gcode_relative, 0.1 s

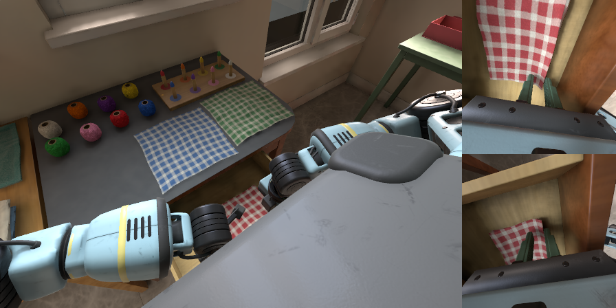R 304 -275 666, 0 1 -100, -100 1 0, 22. L 302 -76 665, -1 0 -100, -100 0 1, 22. Base. Head -35 53. Camera 190 -43 1253, 49 -34 -80, -58 -82 0

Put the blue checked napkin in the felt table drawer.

T1 G91 G1 X0.0 Y-0.1 Z3.1
T2 G91 G1 X0.4 Y-0.3 Z3.1
